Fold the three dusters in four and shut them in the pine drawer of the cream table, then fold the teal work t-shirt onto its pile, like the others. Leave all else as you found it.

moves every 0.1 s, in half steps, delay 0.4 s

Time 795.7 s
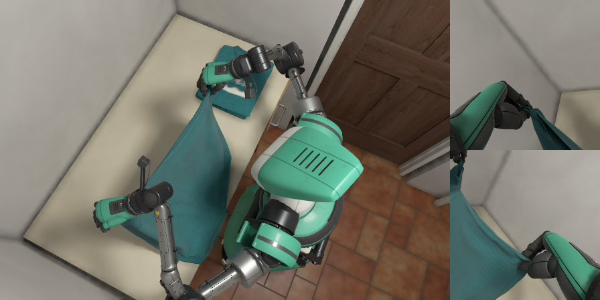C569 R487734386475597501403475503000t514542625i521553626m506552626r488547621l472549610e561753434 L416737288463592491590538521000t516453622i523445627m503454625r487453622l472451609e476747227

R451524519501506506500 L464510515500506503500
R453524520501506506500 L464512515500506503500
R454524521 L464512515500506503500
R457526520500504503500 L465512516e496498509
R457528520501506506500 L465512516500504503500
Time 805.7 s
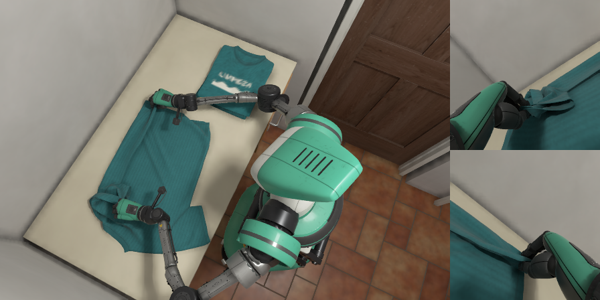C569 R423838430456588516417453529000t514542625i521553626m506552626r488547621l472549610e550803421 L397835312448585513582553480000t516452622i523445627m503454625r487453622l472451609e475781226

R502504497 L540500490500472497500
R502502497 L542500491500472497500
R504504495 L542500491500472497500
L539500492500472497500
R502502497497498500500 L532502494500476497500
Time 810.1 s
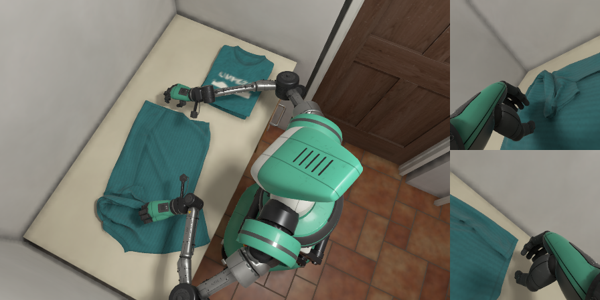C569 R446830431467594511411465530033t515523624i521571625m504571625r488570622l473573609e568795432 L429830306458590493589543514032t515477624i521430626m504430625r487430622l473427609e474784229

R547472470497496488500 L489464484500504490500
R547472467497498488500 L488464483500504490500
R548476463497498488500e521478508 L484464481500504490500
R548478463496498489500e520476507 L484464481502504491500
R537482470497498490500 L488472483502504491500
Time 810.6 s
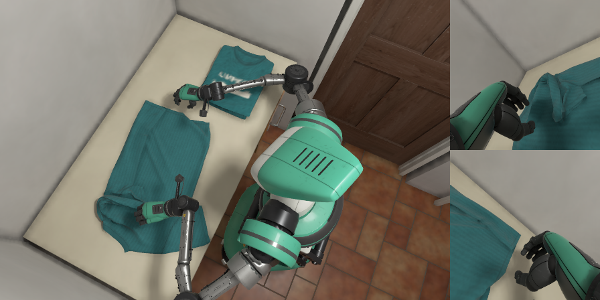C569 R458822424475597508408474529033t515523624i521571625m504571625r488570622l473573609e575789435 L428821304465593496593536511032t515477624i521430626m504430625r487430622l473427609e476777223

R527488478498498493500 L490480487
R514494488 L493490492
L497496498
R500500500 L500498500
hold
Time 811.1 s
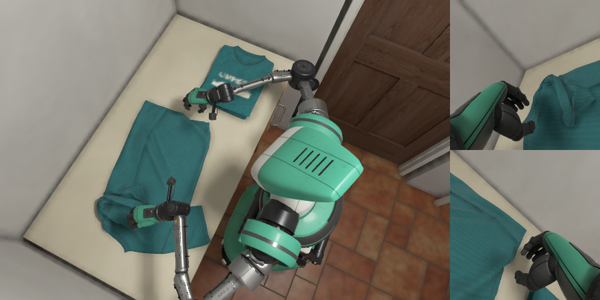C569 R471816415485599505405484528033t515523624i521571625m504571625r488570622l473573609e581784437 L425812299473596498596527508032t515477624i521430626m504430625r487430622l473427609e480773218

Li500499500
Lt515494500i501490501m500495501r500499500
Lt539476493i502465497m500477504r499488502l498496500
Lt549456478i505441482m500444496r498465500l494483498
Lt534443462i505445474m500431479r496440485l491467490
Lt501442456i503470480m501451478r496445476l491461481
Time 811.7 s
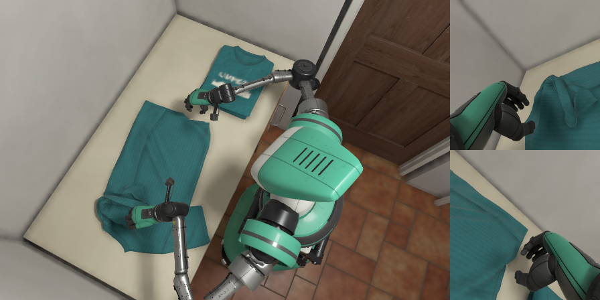C569 R472816414486599504405485527033t515523624i521571625m504571625r488570622l473573609e581783437 L424811298473596498596527508032t516477624i521429626m504429625r487430622l473427609e480772217

Lt487462471i501489490m501475482r498470482l495474484
Lt491485488i500495495m500495495r499490492l498488490
Lt497500501i497506506m500505504r500497497l499494494
Lt498514510i491537524m499542520r501520513l499504503
Lt489528513i491570527m500588504r504572514l505541516
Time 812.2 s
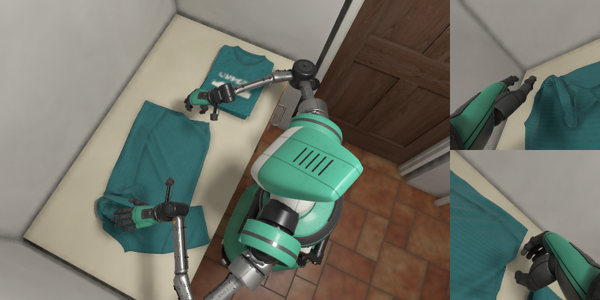C569 R472816414486599504405485527033t515523624i521571625m504571625r488570622l473573609e581783437 L424811298473596498596527508039t570414587i526363604m504356611r483369610l463393599e480772217

Lt477540507i495573514m502591465r507595479l514574498
Lt469541495i500553500m503555450r506569452l515567468
Lt478528493i501526496m502516466r503525455l503536461
Lt488515497i500509498l504508477
Lt496504498i500505499r500500493l504501493
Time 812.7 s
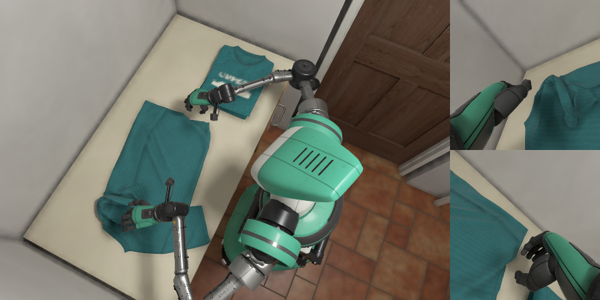C569 R472816414486599504405485527033t515523624i521571625m504571625r488570622l473573609e581783437 L424811298473596498596527508000t554412586i517398625m504401625r484391619l462394599e480772217

L497500500t499502499m500500499l502500495
L484500501501498498500t498502499l501499496
L469500502501496496500t497502499l500499497
L450502503501494496500t498501499
L436504505501492496500
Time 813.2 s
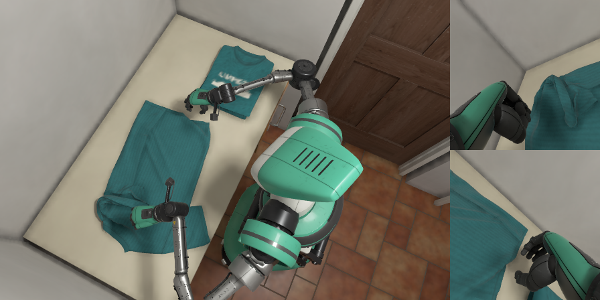C569 R472816414486599504405485527033t515523624i521571625m504571625r488570622l473573609e581783437 L424811298473596498596527508000t524454582i517450625m506457575r490460567l476462564e480772217

L431508506501490496500
L431510506501488496500e473504540
L434512505501488496500e474500538
L435512507500490497500
L438516506500490497500
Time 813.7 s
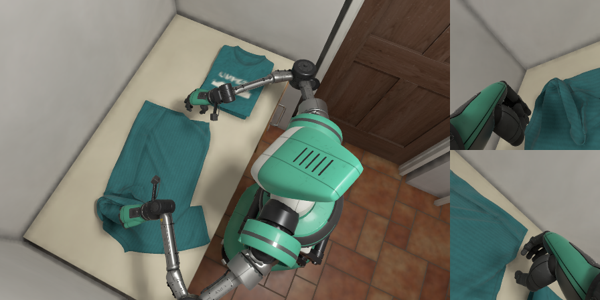C569 R472816414486599504405485527033t515523624i521571625m504571625r488570622l473573609e581783437 L413812299477597497597523513000t521456580i517452625m506457575r490460566l477461560e477773221

L440516507502488497500
L443518510502488497500
L444522511501490498500
L447530511501490498500
L448536509501490498500
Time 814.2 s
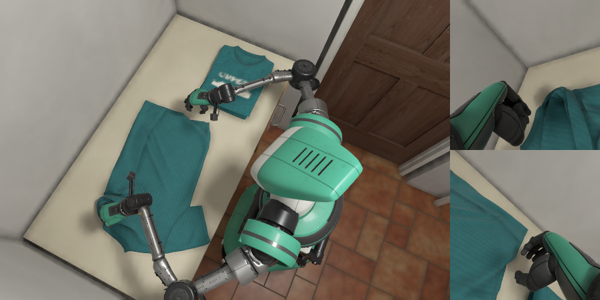C569 R472816414486599504405485527033t515523624i521571625m504571625r488570622l473573609e581783437 L395815300482598496596518523000t521456580i517452625m506457575r490460566l477461560e470774232

L451544509501492498500
L454548511501492498500
L464542511500492500500
L475530506500494500500
L488518503
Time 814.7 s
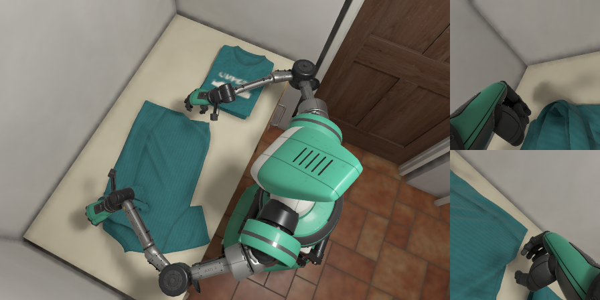C569 R472816414486599504405485527033t515523624i521571625m504571625r488570622l473573609e581783437 L382822302486599496594515532000t521456580i517452625m506457575r490460566l477461560e465777245

Le499496504
hold
hold
L500504500
L501512498
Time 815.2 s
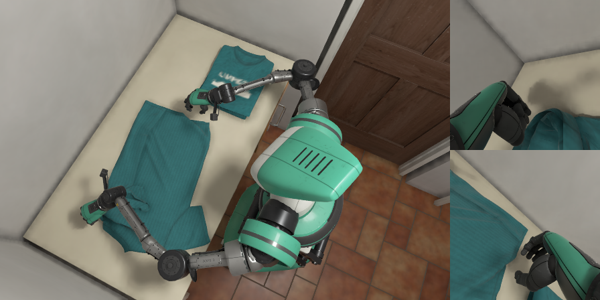C569 R472816414486599504405485527033t515523624i521571625m504571625r488570622l473573609e581783437 L374832305488599495592513537000t521456580i517452625m506457575r490460566l477461560e463781255

L501520498
L501526498
L501528498
L500528497499500502500
L500528497
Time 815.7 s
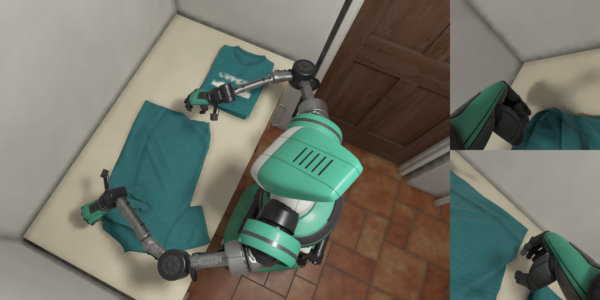C569 R472816414486599504405485527033t515523624i521571625m504571625r488570622l473573609e581783437 L374833304488599495592513537000t521456580i517452625m506457575r490460566l477461560e463780255

L501528498
L501522498
L498514499
L500508500
hold
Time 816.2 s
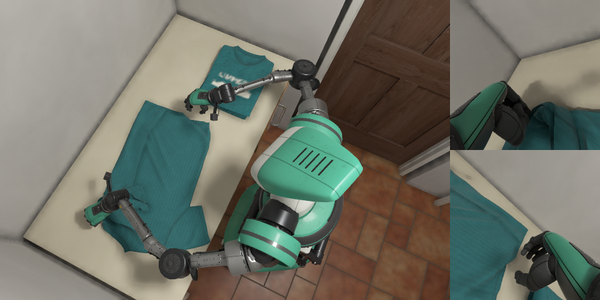C569 R472816414486599504405485527033t515523624i521571625m504571625r488570622l473573609e581783437 L374841304487599495592514537000t521456580i517452625m506457575r490460566l477461560e464784256

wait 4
L500500500
L500502500
L500504500
hold
L500502500
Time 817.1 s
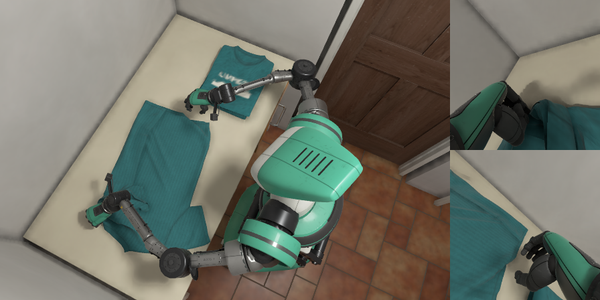C569 R472816414486599504405485527033t515523624i521571625m504571625r488570622l473573609e581783437 L374844304487599495592514537000t521456580i517452625m506457575r490460566l477461560e464785257

L500502500
L501504498
Li500501500
hold
L500500500
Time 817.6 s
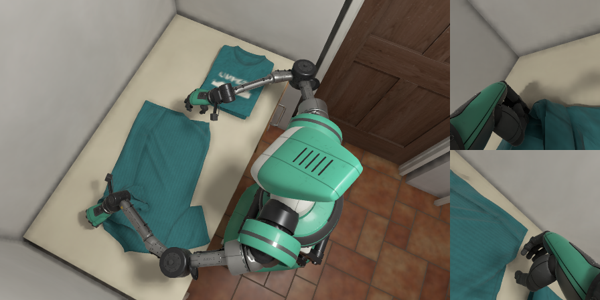C569 R472816414486599504405485527033t515523624i521571625m504571625r488570622l473573609e581783437 L374845304487599495592514537000t521456580i517452625m506457575r490460566l477461560e464785257

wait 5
L500502500
hold
hold
hold
L500504500
hold
hold
Li500499500
hold
L497502498
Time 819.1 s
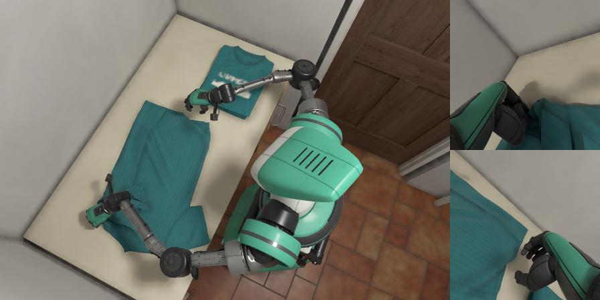C569 R472816414486599504405485527033t515523624i521571625m504571625r488570622l473573609e581783437 L374845304487599495592514537000t521456580i517452624m506457574r490460566l477461560e464786257

L494502495499500502500
L489502494
L483502492499498502500
L482502491499498504500
L482502491499500504500
L483502490498500503500
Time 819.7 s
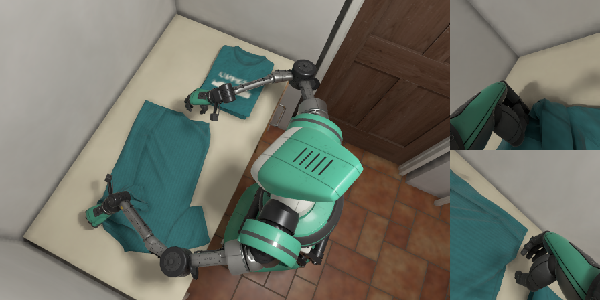C569 R472816414486599504405485527033t515523624i521571625m504571625r488570622l473573609e581783437 L373845303486599494592515537000t521456580i518455624m506457574r490460566l477461560e464786257

L481502488498500503500i499493502
L480502490499500504500
L480502490499500504500i499495502
L482502491i499494502
L483504490498500503500
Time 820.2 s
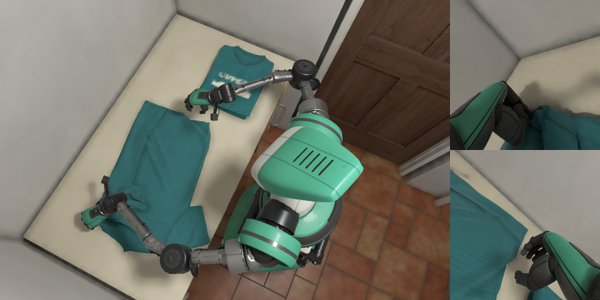C569 R472816414486599504405485527033t515523624i521571625m504571625r488570622l473573609e581783437 L368845301484598493591518537000t521456580i518455623m506457574r490460566l477461560e464786260

L481504488498500503500i499494502
L481504488498500503500
L480504490499500504500
L482504491499500504500i499496501
L484502491
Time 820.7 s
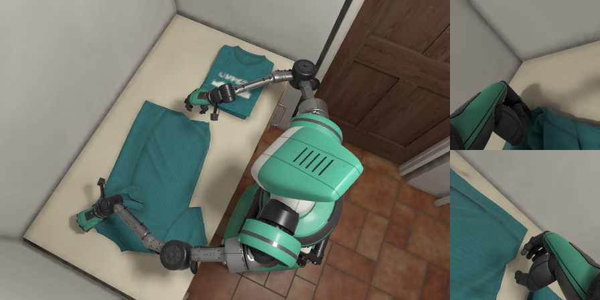C569 R472816414486599504405485527033t515523624i521571625m504571625r488570622l473573609e581783437 L364845299481598492591520537000t521456580i517452624m506457574r490460566l477461560e464786263

L488504493499500502500i499497501
hold
Li499496501
Li499497501
hold
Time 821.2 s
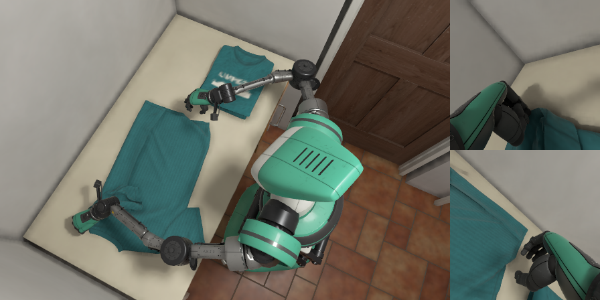C569 R472816414486599504405485527033t515523624i521571625m504571625r488570622l473573609e581783437 L359845297478597491590523537000t521456580i517451625m506457574r490460566l477461560e464786266

hold
L500484497i499498501
L498468496
L499448494500502500500i500501500
L504434498500504500500i500502499
L518428496500508497500i500503499
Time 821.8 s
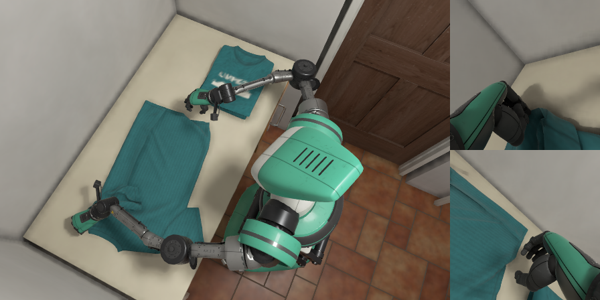C569 R472816414486599504405485527033t515523624i521571625m504571625r488570622l473573609e581783437 L359845297478597491590524536000t521456580i517451625m506457574r490460566l477461560e464786267

L535434496501512496500i500501500
L551438495502514494500
L564442495502514494500e513474422
L571452495502514494500
L572464497500514493500
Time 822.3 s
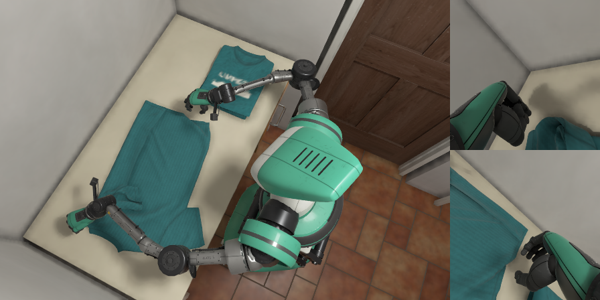C569 R472816414486599504405485527033t515523624i521571625m504571625r488570622l473573609e581783437 L361830296478597492592523532000t521456580i517454624m506457574r490460566l477461560e463782259

L570476497500512493500
L567484497502510494500
L568486499501508496500
L571486498501508496500
L572490497500510497500
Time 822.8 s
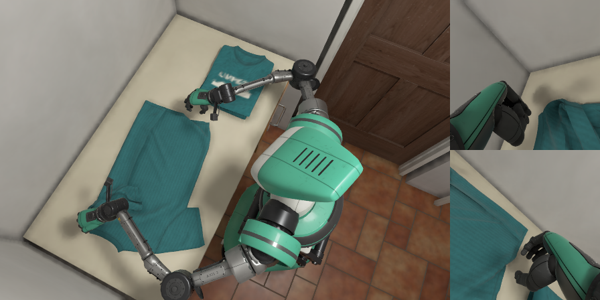C569 R472816414486599504405485527033t515523624i521571625m504571625r488570622l473573609e581783437 L376818295481598495596519522000t521456580i517452625m506457574r490460566l477461560e467776239

L574492498500510497500
L576492499501508496500e526486459
L578492499501508496500e525484464
L581494498500508497500
L581496498500508497500
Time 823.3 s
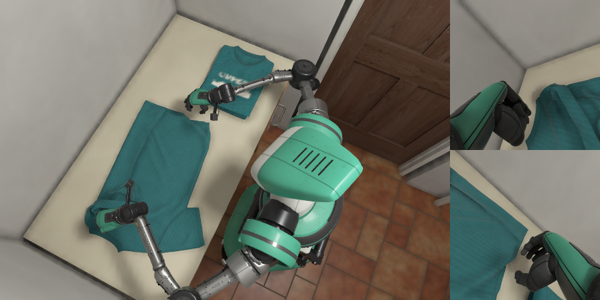C569 R472816414486599504405485527033t515523624i521571625m504571625r488570622l473573609e581783437 L397814295483599497598517512000t521456580i517452625m506457574r490460566l477461560e473775227

L568498499501506496500
L550500500501506496500
L527502500
hold
hold
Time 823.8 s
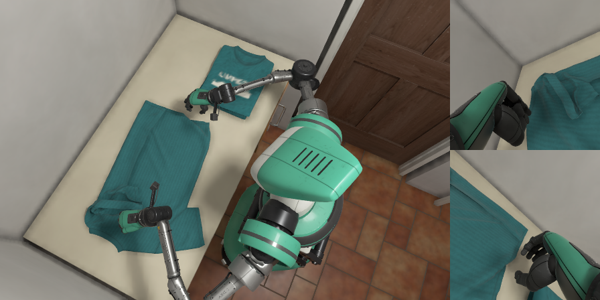C569 R472816414486599504405485527033t515523624i521571625m504571625r488570622l473573609e581783437 L416812294484599498599516506000t521456580i517452625m506457574r490460566l477461560e480772217

L500500500500500500500
hold
hold
Lt500500508i499491502m500500504r500500501
Lt498508529i499473504m499497520r500502513l501502505
Lt495533542i502455502m498475542r498488541l501500526
